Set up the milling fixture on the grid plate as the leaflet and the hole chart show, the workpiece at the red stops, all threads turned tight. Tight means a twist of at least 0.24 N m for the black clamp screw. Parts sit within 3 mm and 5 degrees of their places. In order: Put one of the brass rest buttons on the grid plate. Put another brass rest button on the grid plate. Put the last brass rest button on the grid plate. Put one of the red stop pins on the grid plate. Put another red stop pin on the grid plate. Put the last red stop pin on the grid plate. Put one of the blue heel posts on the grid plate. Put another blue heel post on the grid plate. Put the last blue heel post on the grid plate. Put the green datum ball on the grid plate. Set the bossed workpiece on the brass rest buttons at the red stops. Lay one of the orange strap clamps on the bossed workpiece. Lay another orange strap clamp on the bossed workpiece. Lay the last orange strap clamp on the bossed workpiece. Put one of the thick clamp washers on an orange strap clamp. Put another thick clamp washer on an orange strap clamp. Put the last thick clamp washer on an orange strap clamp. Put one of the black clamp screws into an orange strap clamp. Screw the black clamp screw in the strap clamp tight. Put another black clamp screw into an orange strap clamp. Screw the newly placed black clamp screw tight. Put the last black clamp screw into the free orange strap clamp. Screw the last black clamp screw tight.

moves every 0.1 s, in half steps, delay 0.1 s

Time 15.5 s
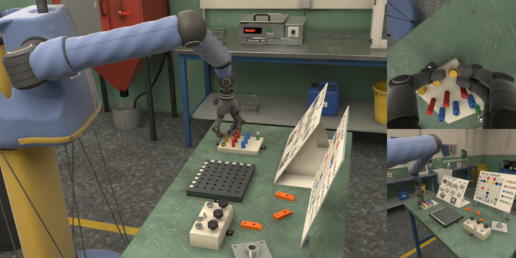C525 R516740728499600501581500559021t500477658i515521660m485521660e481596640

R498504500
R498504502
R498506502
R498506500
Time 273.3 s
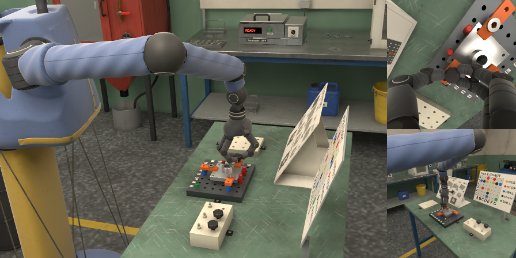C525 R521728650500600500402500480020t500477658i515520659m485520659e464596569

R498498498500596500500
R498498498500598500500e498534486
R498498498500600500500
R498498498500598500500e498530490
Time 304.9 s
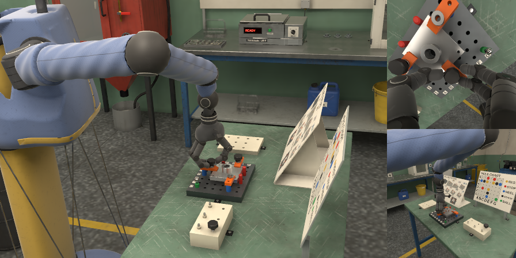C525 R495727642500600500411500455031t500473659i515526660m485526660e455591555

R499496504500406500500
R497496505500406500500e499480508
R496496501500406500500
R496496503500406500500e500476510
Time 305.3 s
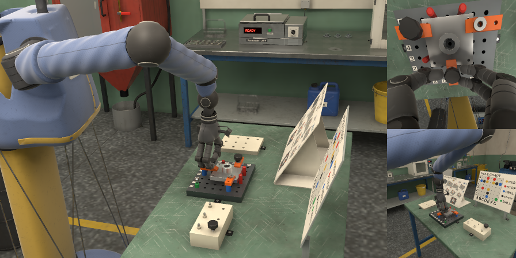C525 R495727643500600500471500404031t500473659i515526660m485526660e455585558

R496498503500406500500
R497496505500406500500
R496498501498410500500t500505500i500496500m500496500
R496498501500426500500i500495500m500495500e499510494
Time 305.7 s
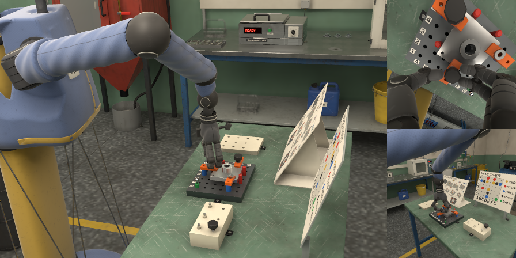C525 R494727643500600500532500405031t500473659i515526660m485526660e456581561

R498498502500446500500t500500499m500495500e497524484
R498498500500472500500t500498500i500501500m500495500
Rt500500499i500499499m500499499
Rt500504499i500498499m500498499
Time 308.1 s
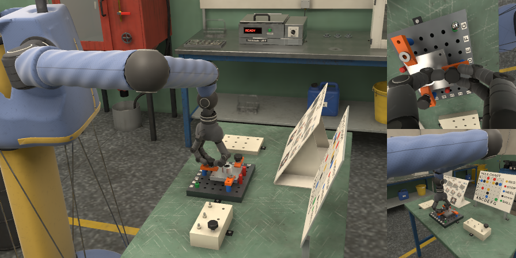C525 R495727642501600500432501574022t500477659i515521660m485520660e453603550

R496498501500596500500
R496498501502598500500e494522489
R496498501502598500500
R496498501500598500500
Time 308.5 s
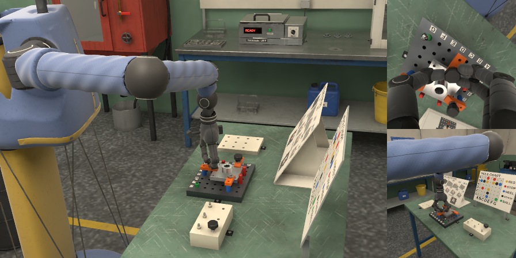C525 R495727642501600500499500600022t500477659i515521660m485521660e453607548

R496498501500596500500e497520492
R496498501502596500500
R496498503502598500500e494518491
R496498503500596500500
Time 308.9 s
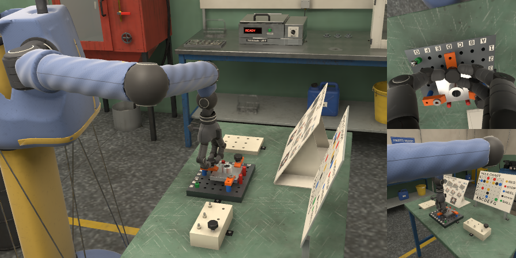C525 R494727642501600500560500580022t500477658i515522660m485521660e452610548

R496498503500594500500
R496498503502592500500e497518494
R496498503502594500500
R496500503500590500500t500504498i500496499m500496499e497514496
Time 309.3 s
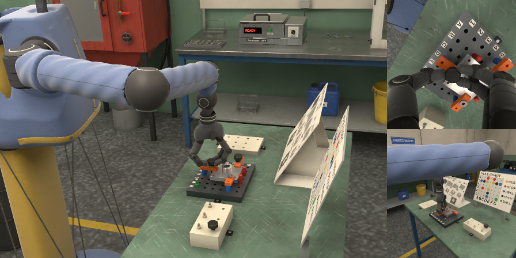C525 R494727642500600500598500522022t500477659i515522660m485520660e452613547

R496498503500556500500t500501499i500499499m500499499e497504496
R498498502500516500500t500499500i500501500m500501500e500488502
R498498500500486500500t500498500i500502500m500502500
R496498501500466500500t500497500i500503500m500504500
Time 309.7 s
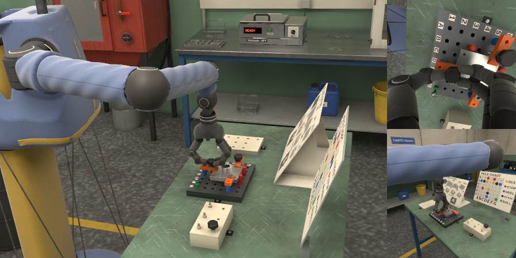C525 R494727642500600500599500489024t500476658i515523660m485521660e453613548

R496498503500440500500t500497500i500503500e497490496
R498496502500416500500t500498500
R500496502498406500500
R498498502498406500500m500501500e500486500
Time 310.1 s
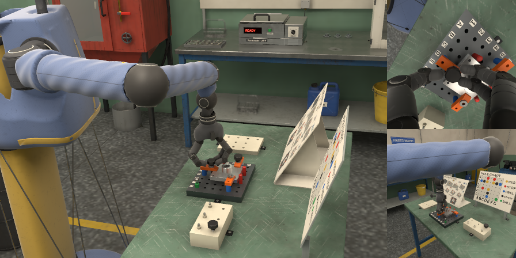C525 R494727642500600500592500539030t500473658i515526660m485525660e453611548

R500498502500406500500
R500496502500406500500e498482498
R500498500498406500500
R500496502498406500500
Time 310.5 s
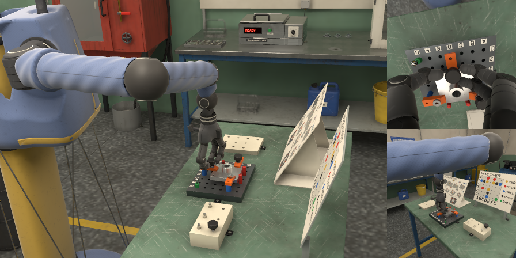C525 R494727642500600500535500594031t500472658i515526660m485526660e453606549

R500498502500406500500e501486504
R500496502500406500500
R500496502500406498500
R498498502498404500500e501482504
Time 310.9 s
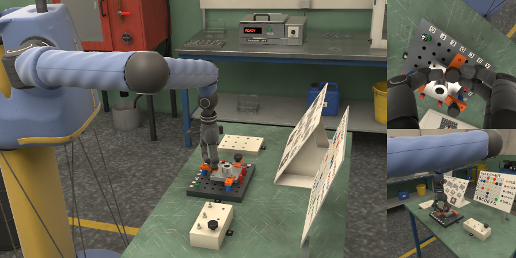C525 R495727642500600500473500596031t500472658i515526660m485526660e453603550

R498498502498406500500
R501496506498406500500
R499496504500404500500e501482506
R499496504500406500500
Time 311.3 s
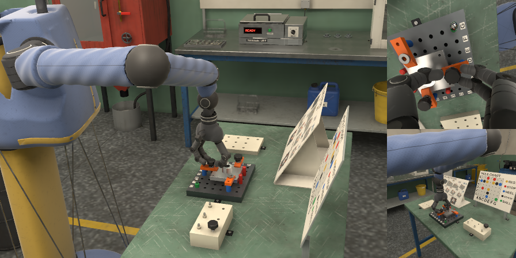C525 R495727642500600500417500555031t500472658i515526660m485526660e454599552

R499496504500406498500
R499498504498406498500e501480506
R498498502498406500500
R499496504498404500500
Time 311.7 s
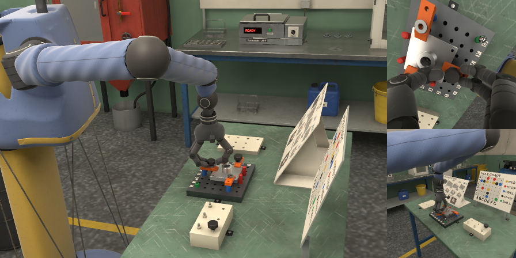C525 R495728642501600500401501486031t500472658i515526660m485526660e455594554

R497498505500404500500e502482510
R497498505500406500500
R498496502498408500500
R498496502498406500500e502478510
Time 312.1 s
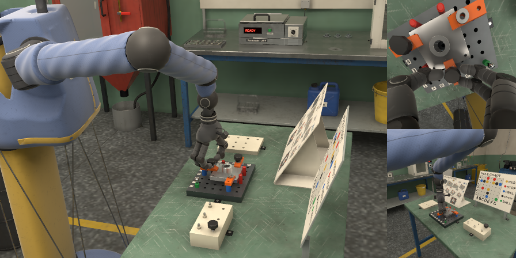C525 R495727643500600500434500424031t500472658i515526660m485526660e455589556

R496496503500404500500
R496496503500406500500
R496498503500406500500e500478510
R496498503498406500500
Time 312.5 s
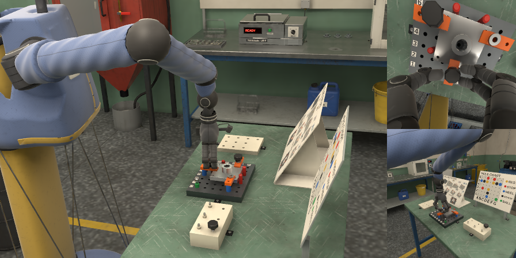C525 R495727643500600500501500400031t500472658i515526660m485526660e455584558

R496496503498412498500t500505500i500495500m500495500
R496496503500430500500
R498498500500452500500t500505500i500495500m500495500
R498498500500476500500t500499500i500499499m500500499
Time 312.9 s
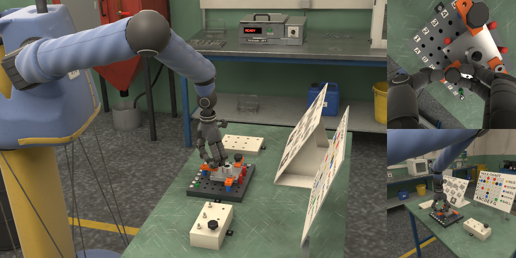C525 R494727643500600500556500417025t500476659i515523661m485522660e456580561

Rt500501499i500498499m500499499
Rt500504497i500496498m500498498
Rm500497499
R498496502500512500500t500504499e500502498
R499496504500550500500
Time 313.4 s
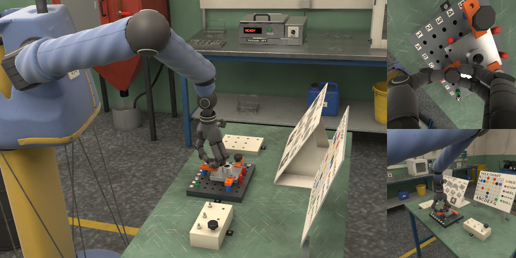C525 R494728643500600500561500421023t500476658i515522660m485521659e456579562

R501496504500582500500
R500498502500596500500m500497499e500526486
R500498502500596500500t500504498i500496499m500496499
R500498502500598500500t500505497i500495498
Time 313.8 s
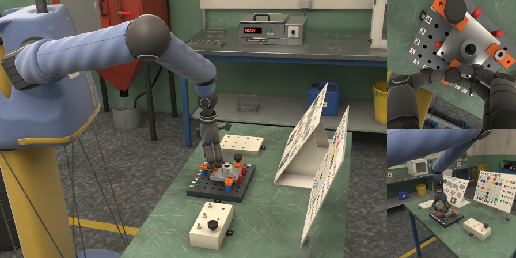C525 R494727643500600500514500401023t500477658i515522660m485521660e456582560

R500498500500596500500m500496499e497528482
R500498500500598500500
R500496500500596498500e498524486
R500498500500596498500
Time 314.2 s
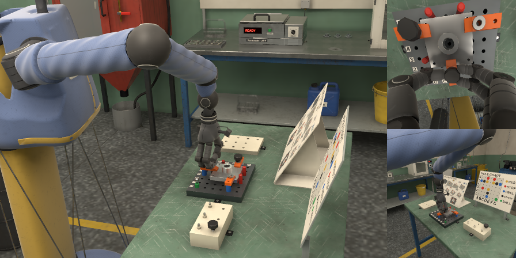C525 R495728643500600500444500417022t500476658i515521660m485521660e455588557

R500498500502598500500e495526485
R500496500502598500500
R500498500500596500500
R498498500500598500500e498526490
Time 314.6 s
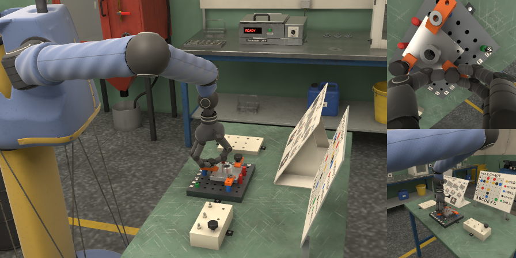C525 R495727642500600500403500476022t500476658i515521660m485521660e455593554

R498498500500596500500
R498498498500596500500e496522488
R498498498500596500500
R498498500500596498500
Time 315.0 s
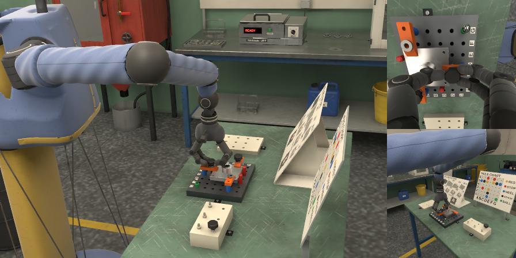C525 R495728642500600500417500555022t500477658i515521659m485521660e454599552

R498498500500596498500e496522490
R496498501502596500500
R496498501502596500500e494520489
R496498501500596500500
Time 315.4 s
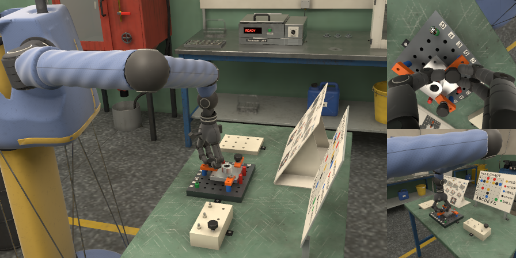C525 R495728642500600500466500594022t500477658i515521659m485521660e453603550

R496498501500596500500
R496498503500598500500e496520490
R496498501500598500500
R496498503500596500500
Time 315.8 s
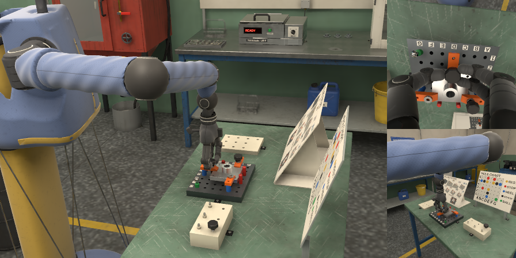C525 R494728642500600500538500593022t500477658i515522660m485521660e453607549

R498498502500596500500e496520490
R498498502500596500500
R498498502500598500500e497516492
R498498502502596500500
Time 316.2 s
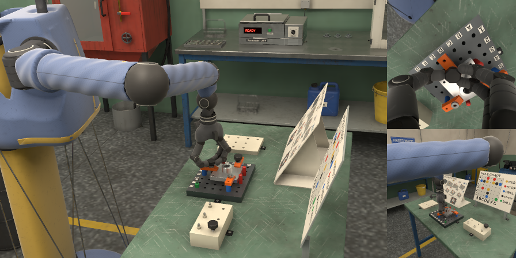C525 R494728642500600500594500535022t500477658i515522660m485521660e453611548

R498498502500580500500t500503499i500498500m500497499e497512492
R498498502500544500500t500501500i500499500m500499500e500494500
R498496500500506500500t500499500i500501500m500501500
R498496500500480500500t500498500i500503500m500503500e497488496
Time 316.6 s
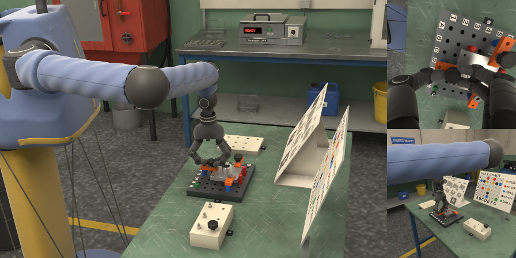C525 R494728642500600500599500489023t500476658i515522660m485521660e453612548

R498498500500460500500t500497500i500503500m500504500
R498498502500432500500
R498498502500412500500e501486504
R498496502498406500500m500502500
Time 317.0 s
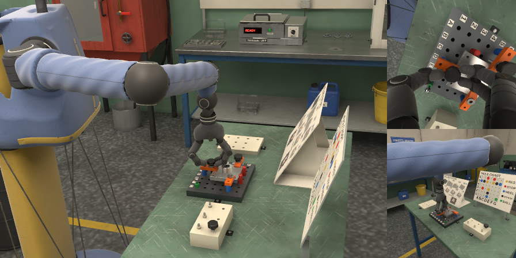C525 R494728642500600500598500519029t500473658i515525660m485524660e453609548

R498496502498406500500i500501500m500501500
R500498502500406500500e498486500
R500498500500404500500
R500496500500404500500
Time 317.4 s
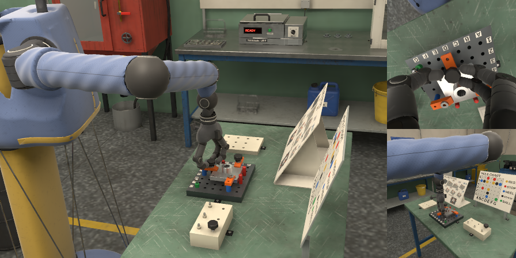C525 R494728642500600500562500579031t500473658i515526660m485526660e453605549

R500496502500406500500e501480506
R498498502498406500500
R501496504498404498500
R501496504500406500500e501482506
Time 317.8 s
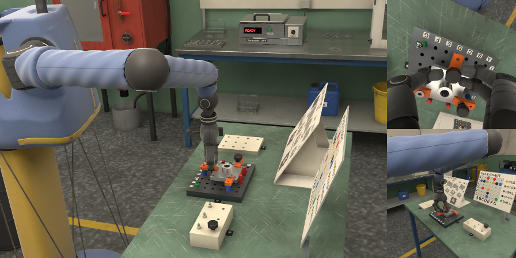C525 R495728642500600500494500600031t500473658i515526660m485526660e454601551

R498498502500406500500
R500498502500404500500
R500498502498406500500e504484510
R499496504498406498500
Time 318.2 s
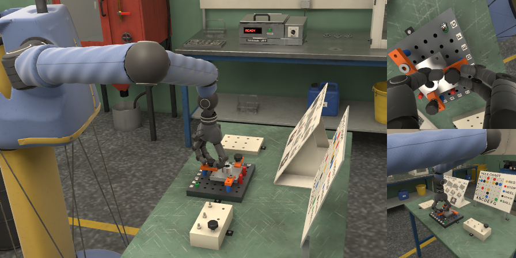C525 R495728642500600500429500571031t500473658i515526660m485526660e454597552

R497496505500406500500e501480508
R499496504500406500500
R499496504500406500500
R499498504500406500500e502482510
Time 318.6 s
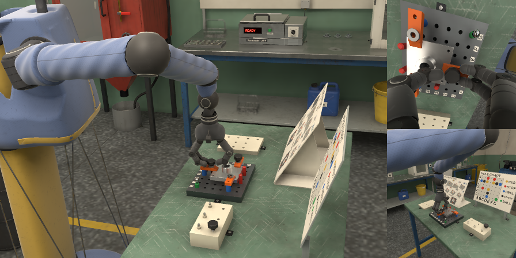C525 R495728642500600500400500507031t500473658i515526660m485526660e455592555

R498496502498404498500
R499496504498406498500
R496498503500406500500e502482512
R496498503500406500500
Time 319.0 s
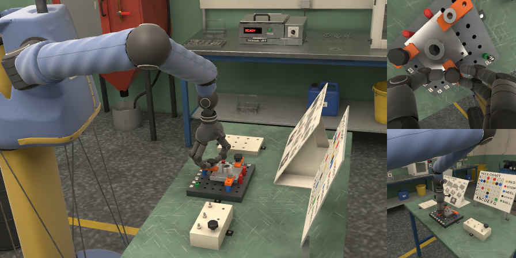C525 R495728643501600499420500439031t500473658i515526660m485526660e455587558

R496496503500404500500
R496498503498402500500e502478514
R498496502498402500500
R497496505500402500500e500476514
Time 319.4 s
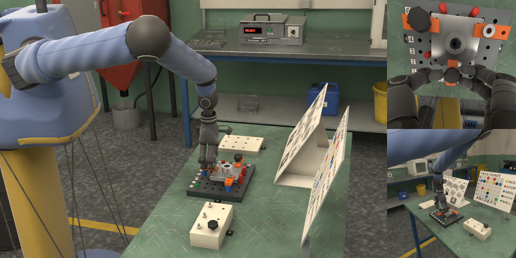C525 R495728643500600500481500402031t500473658i515526660m485526660e456581561

R496498503500402500500t500502500i500498500m500498500
R498496502500418500500t500505500i500495500m500495500e500504498
R496498501500440500500i500495500m500495500e497524482
R496498499500466500500t500499500i500495500m500498500
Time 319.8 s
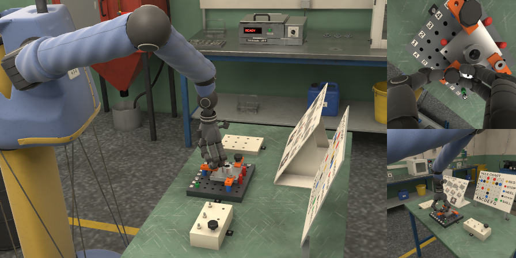C525 R495727643500600500549500413027t500474658i515524660m485524660e456577563

Rt500500499i500499499m500499499
Rt500503498i500498498m500498498
R499498504500500500500
Rt500502499i500499499
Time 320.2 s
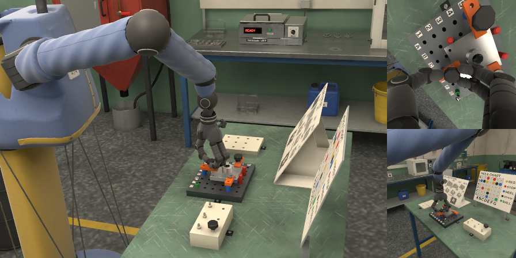C525 R494728643500600500562500421024t500475658i515522660m485521659e456579562

Rt500502499i500498500m500499500
R498496502500530498500t500505498i500496499m500496499
R500496502500570500500t500508496i500493497m500494497
R500498502500592500500t500509496m500493497
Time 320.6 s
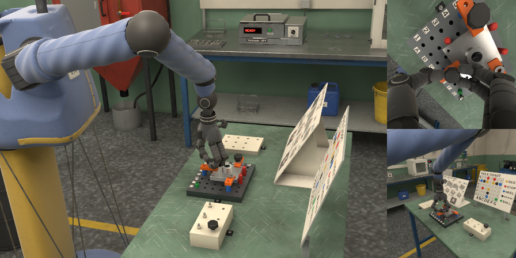C525 R494728643501600500549500413023t500476658i515522660m485521659e456580561

R500498502500598500500t500510495i500493496m500493497
R500496502500598500500t500511494i500492496m500491496e497524482
R500496502502598500500
R500496502500596500500t500513494i500490496m500490496
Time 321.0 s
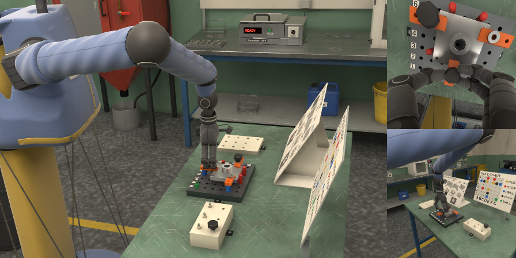C525 R495728643500600500468500405021t500477657i515520659m485520659e455587557

R500496500500596500500e498524488
R500496500500598500500
R500496500502598500500
R500498500502596498500e496524486
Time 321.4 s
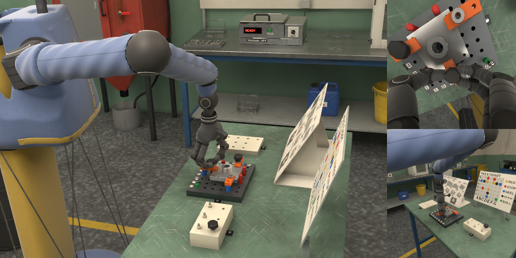C525 R495728643500600500413500451021t500477658i515520659m485520659e455593554

R498498500500596500500
R498498500500598500500
R498498500500598500500e495526485
R498498498502596500500
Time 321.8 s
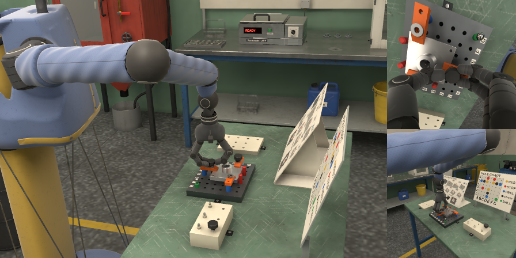C525 R495728642501600500401501514020t500478658i515520659m485520659e454596553

R498498500500598500500e496524486
R498498500500598500500
R498498500500598500500e496520490
R496498501500596500500
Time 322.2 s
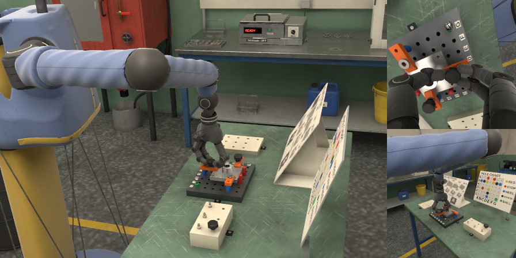C525 R495728642500600500436500577020t500478658i515520659m485520659e454601551

R496498501500592500500
R498498500500576500500e496516490
R498498500500560498500e497492496
R498498502500548498500e501474506
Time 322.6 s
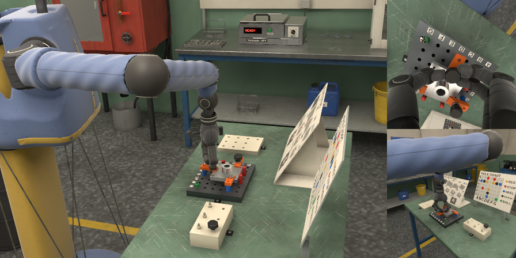C525 R495728642500600500494500600020t500478658i515520659m485521659e453605549

R498498502500544500500e501482504
R498498502500546500500
R498498500500546500500
R498498500502546500500
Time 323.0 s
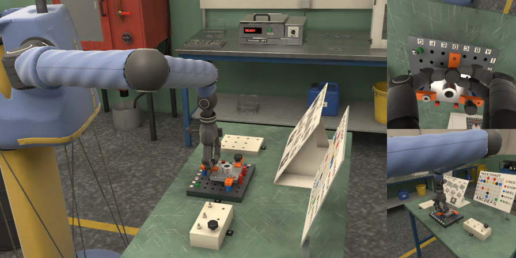C525 R494728642501600500528500596020t500478658i515520659m485521659e454602550

R498498500500548500500i500490496m500488495e497510492
R498498500500548500500
R498498502500546500500
R500498500500536500500
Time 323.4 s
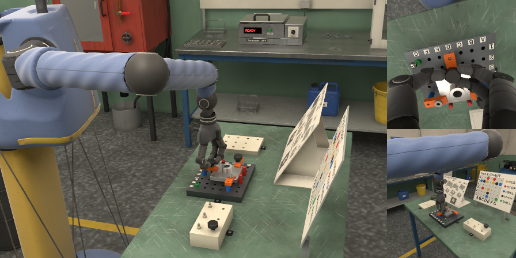C525 R494728642501600500559500581020t500478658i515520659m485521659e453604550

R500498500500524500500
R500498500500518500500
R500498500500518500500e497498496
R500498500500516500500
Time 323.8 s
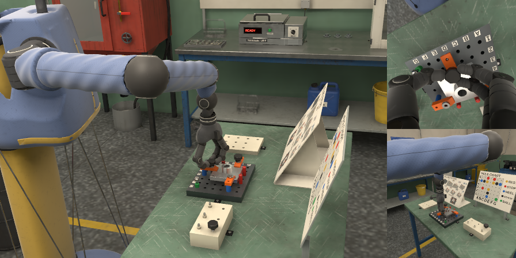C525 R494728642500600500572500569020t500478658i515520659m485520659e453605549

R498498502500496500500
R498498502500490500500
hold
hold
